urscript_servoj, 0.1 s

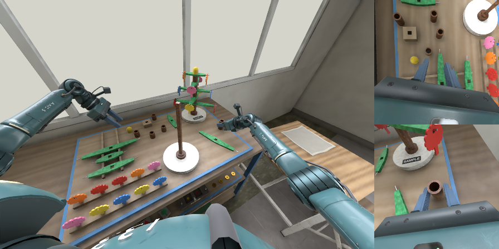R joints 56 9 -42 42 -114 42 -36, 722 -65 49, 58 53 -62, 68 -73 0, 34. L joints 48 66 -35 73 -82 87 -65, 505 440 147, 22 -46 -86, -90 -43 0, 39. Torso joints 387. Base. Camera 113 18 525, 75 16 -64, 21 -98 0
servoj([0.9851, 0.1520, -0.7369, 0.7305, -1.9870, 0.7385, -0.6365]) # right
rq_move(176) # right
servoj([0.8414, 1.1448, -0.6108, 1.2783, -1.4340, 1.5238, -1.1318]) # left
rq_move(165) # left
set_torso([0.387])
set_base([0.000, 0.000, 0.0000])

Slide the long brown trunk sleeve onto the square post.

servoj([0.9869, 0.1502, -0.7369, 0.7268, -1.9862, 0.7377, -0.6381]) # right
rq_move(255) # right
